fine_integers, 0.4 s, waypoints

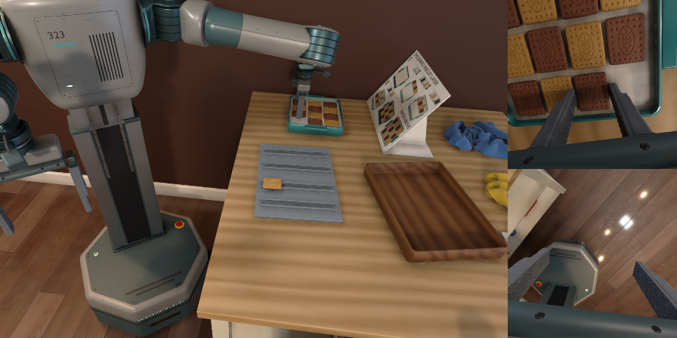R 495 -164 264, 0 0 -100, 0 -100 0, 128. L 66 752 50, -8 5 -100, 82 -57 -10, 51. Base. Camera 1077 -31 774, -67 38 -64, 47 88 3
49546,-16387,26430,31411,-2,-32,12800,6641,75249,5039,-27108,-14105,680,5115,0,0,0

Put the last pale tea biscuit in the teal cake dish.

49539,-16403,26433,31426,0,-22,12800,9982,72011,8825,-27043,-14211,681,5115,2,7,-3
